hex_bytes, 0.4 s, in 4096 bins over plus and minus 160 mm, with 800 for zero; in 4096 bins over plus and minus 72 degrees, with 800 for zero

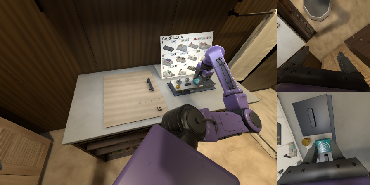R 402 481 516, 5 99 9, 23 8 -97, 43. L -400 321 -13, 0 100 0, -60 0 -80, 94. Base. Head -53 49. Camera 550, 0 76 65, 100 0 0

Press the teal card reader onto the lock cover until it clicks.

7C5849816800800800A69800800800800800800000800800800800800
